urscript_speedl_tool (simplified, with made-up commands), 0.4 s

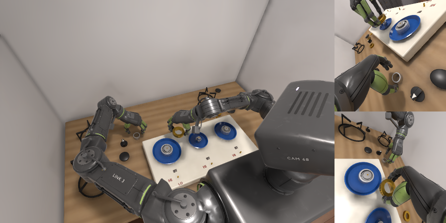R 76 651 460, 0 100 0, -91 0 42, 52, tips 15 13 124, 23 79 125, 6 79 125, -10 43 56, -22 42 51. L -143 739 515, 0 100 0, -99 0 -11, 55, tips 15 -12 124, 24 -82 125, 6 -82 125, -10 -40 66, -22 -39 59. Base. Camera 799, 3 74 67, 100 -3 0

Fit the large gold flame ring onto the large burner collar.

right: speedl(in_tool([0.163, 0.050, 0.043, -0.01, -0.01, -0.04]), a=5)
right: rq_move(157)
right: set_thumb([0.000, 0.000, 0.000])
right: set_index([0.000, 0.000, 0.000])
right: set_middle([0.000, 0.000, 0.000])
right: set_ring([0.000, 0.000, 0.000])
right: set_little([0.000, 0.000, 0.000])
left: speedl(in_tool([0.000, 0.001, 0.000, 0.00, 0.00, 0.00]), a=5)
left: rq_move(108)
left: set_thumb([0.000, 0.000, 0.000])
left: set_index([0.000, 0.000, 0.000])
left: set_middle([0.000, 0.000, 0.000])
left: set_ring([0.000, 0.000, 0.000])
left: set_little([0.000, 0.000, 0.000])
set_base([0.000, 0.000, 0.000])
